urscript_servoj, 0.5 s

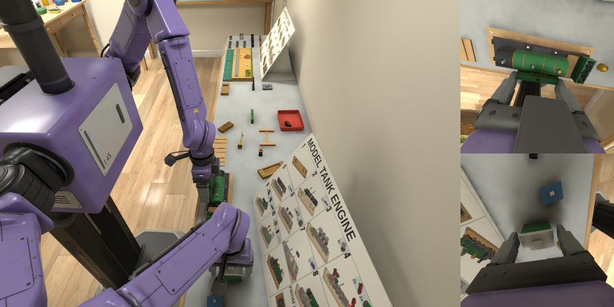R joints 101 56 61 116 -70 -82 -9, 439 -218 42, 0 0 -100, -100 -3 0, 76. L joints 146 -12 38 119 -17 -34 70, 348 10 83, 0 0 -100, 2 -100 0, 79. Torso joints 734. Base. Camera 479 -485 701, -8 72 -69, 100 7 -3
servoj([1.7603, 0.9750, 1.0643, 2.0225, -1.2150, -1.4333, -0.1575]) # right
rq_move(49) # right
servoj([2.5490, -0.2010, 0.6699, 2.0811, -0.2948, -0.5964, 1.2302]) # left
rq_move(41) # left
set_torso([0.734])
set_base([0.000, 0.000, 0.0000])

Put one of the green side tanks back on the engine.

servoj([2.5304, -0.2154, 0.6572, 2.0735, -0.3041, -0.5757, 1.2242]) # left
rq_move(68) # left
